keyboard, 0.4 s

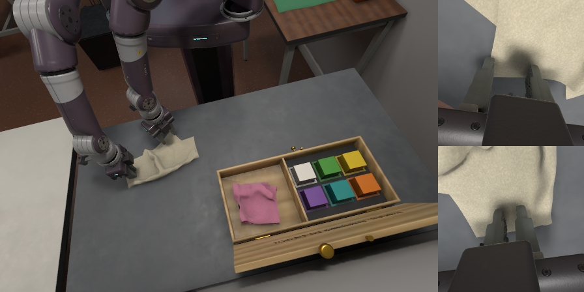R -379 682 269, 1 100 0, 26 0 -96, 15. L -266 679 409, 0 100 1, -67 1 -74, 41. Base. Camera 1475, -9 88 46, 99 10 0

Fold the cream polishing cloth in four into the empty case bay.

R> x1 L> a2 f7 s1
